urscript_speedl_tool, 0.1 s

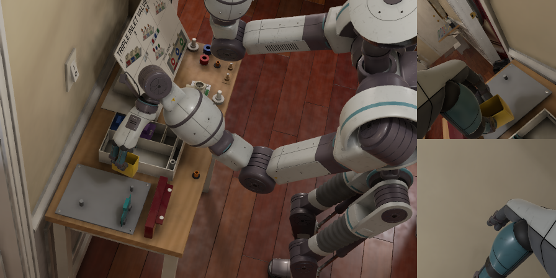R -30 1118 1465, -75 9 -66, -67 -7 74, 119, tips 21 -14 152, 30 130 154, 6 130 155. L -42 1643 1233, 0 100 0, 41 0 91, 34, tips 22 -29 153, 34 -84 155, 9 -84 155. Camera 1775, 10 78 62, 99 -12 0

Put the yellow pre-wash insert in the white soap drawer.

speedl(in_tool([0.000, 0.000, 0.001, 0.00, 0.00, 0.00]), a=5) # right
rq_move(0) # right
set_thumb([0.000, 0.000, 0.000]) # right
set_index([0.000, 0.000, 0.000]) # right
set_middle([0.000, 0.000, 0.000]) # right
speedl(in_tool([-0.021, 0.166, -0.058, -0.06, -0.03, 1.14]), a=5) # left
rq_move(213) # left
set_thumb([0.000, 0.000, 0.000]) # left
set_index([0.000, 0.000, 0.000]) # left
set_middle([0.000, 0.000, 0.000]) # left
